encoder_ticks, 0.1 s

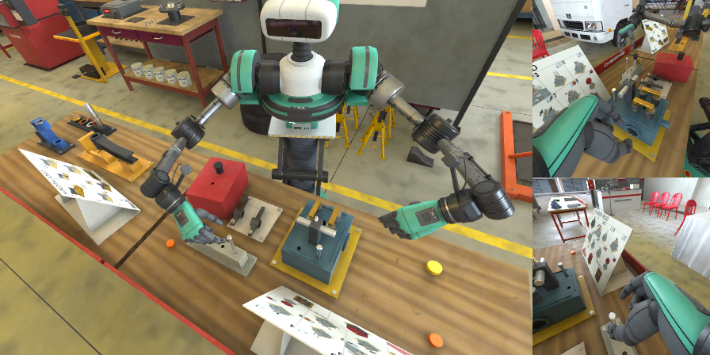R joints 59 43 -37 75 95 -72 2, 588 -187 1011, -26 55 -80, 90 43 0, 29, tips 15 16 124, 15 77 125, 6 43 74, -10 40 66, -22 39 59. L joints 66 46 -37 65 107 -103 -30, 505 273 1041, -47 -27 -84, -51 86 1, 12, tips 15 -28 124, 15 -66 126, 6 -43 74, -10 -40 66, -22 -39 60. Torso joints 276. Base. Camera 938 73 1647, -66 -19 -73, -17 98 -10
2722,2534,1630,2897,3126,1228,2066,29,15,16,124,15,77,125,6,43,74,-10,40,66,-22,39,59,2804,2577,1625,2785,3267,880,1703,12,15,-28,124,15,-66,126,6,-43,74,-10,-40,66,-22,-39,60,276,0,0,2048

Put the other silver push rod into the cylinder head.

2715,2534,1629,2901,3125,1232,2065,29,15,16,125,15,77,125,6,43,73,-10,40,66,-21,40,59,2804,2577,1625,2786,3267,880,1703,12,15,-28,124,15,-66,125,6,-43,74,-10,-40,66,-21,-39,60,276,0,0,2048
